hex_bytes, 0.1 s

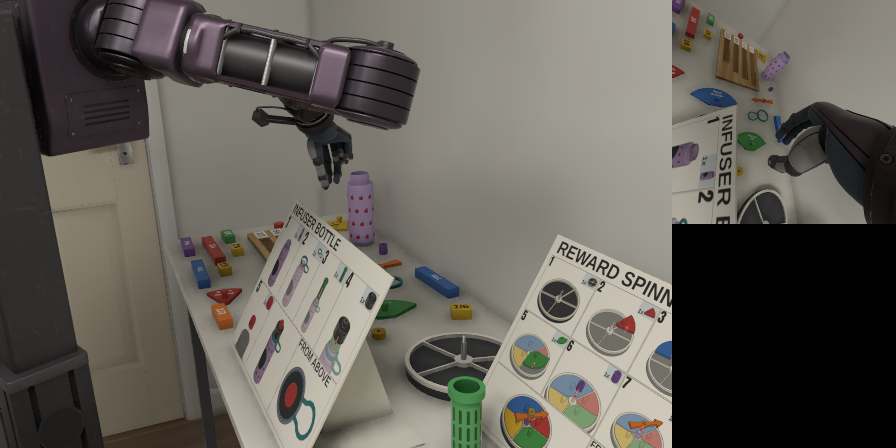R -28 284 1124, 10 99 -3, 31 0 95, 23, tips 13 21 104, 20 57 105, 5 58 105, -8 34 56, -18 32 50. Base. Camera 596, -2 31 95, 100 5 0

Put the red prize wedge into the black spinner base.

8017F97FE800800800B5380080080080080080080080080080080080080080080082480F8AB
